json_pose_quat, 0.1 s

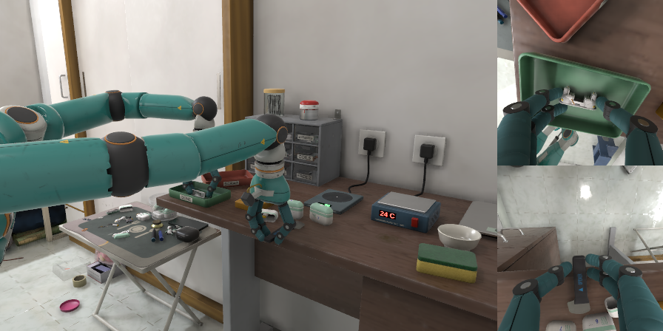R 670 75 11, 4 12 -99, -72 69 5, 20, tips 0 -20 145, 12 16 146, -12 17 146. L 514 371 22, -9 -8 -99, 83 -56 -2, 45, tips 0 32 146, 12 -33 147, -12 -26 146. Camera 536 -670 365, 11 96 -25, 99 -11 0
{"right": {"position": [0.670, 0.075, 0.011], "rotation": [0.043, -0.390, 0.919, 0.045], "gripper": 0.020, "thumb": [0.000, -0.020, 0.145], "index": [0.012, 0.016, 0.146], "middle": [-0.012, 0.017, 0.146]}, "left": {"position": [0.514, 0.371, 0.022], "rotation": [0.017, 0.882, 0.468, -0.058], "gripper": 0.045, "thumb": [0.000, 0.032, 0.146], "index": [0.012, -0.033, 0.147], "middle": [-0.012, -0.026, 0.146]}}

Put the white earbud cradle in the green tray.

{"right": {"gripper": 0.038, "thumb": [0.000, -0.029, 0.145], "index": [0.012, 0.027, 0.146], "middle": [-0.012, 0.027, 0.146]}, "left": {"position": [0.514, 0.371, 0.021], "rotation": [0.017, 0.882, 0.468, -0.059], "gripper": 0.064, "thumb": [0.000, 0.042, 0.146], "index": [0.012, -0.044, 0.147], "middle": [-0.012, -0.038, 0.147]}}
